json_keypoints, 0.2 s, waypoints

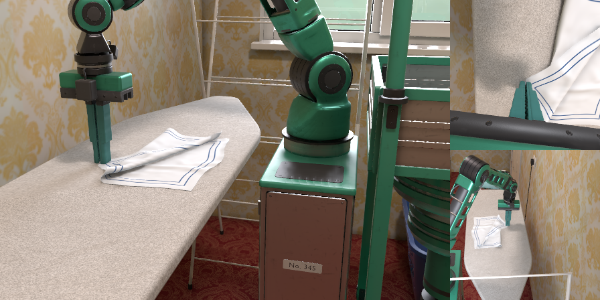R 642 346 853, 0 0 -100, -100 4 0, 2. Camera 172 1146 1171, 25 -91 -32, -96 -26 0
{"arm": {"points": [641.9, 346.0, 972.7, 652.6, 345.6, 852.7, 630.5, 346.4, 852.7]}}

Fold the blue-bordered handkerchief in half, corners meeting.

{"arm": {"points": [642.5, 345.6, 968.7, 655.0, 345.0, 848.7, 629.9, 346.0, 848.7]}}
